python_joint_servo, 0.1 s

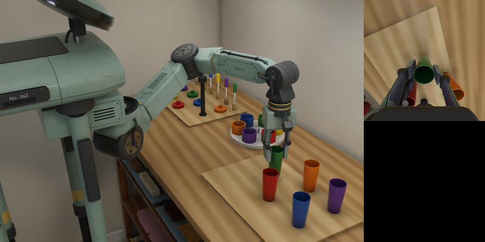R joints -32 111 79 105 -113 -94 -147, 644 -196 101, 1 0 -100, 94 -34 1, 40. Torso joints 610. Base. Camera -38 -1025 747, 37 81 -45, 90 -43 -3
arm.servo_j([-0.552, 1.945, 1.379, 1.836, -1.976, -1.642, -2.560])
arm.gripper.move(0.040)
torso.move(0.610)
base.move(0.000, 0.000, 0.000)

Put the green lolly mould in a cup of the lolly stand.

arm.servo_j([-0.618, 1.960, 1.322, 1.820, -2.007, -1.694, -2.517])
arm.gripper.move(0.036)
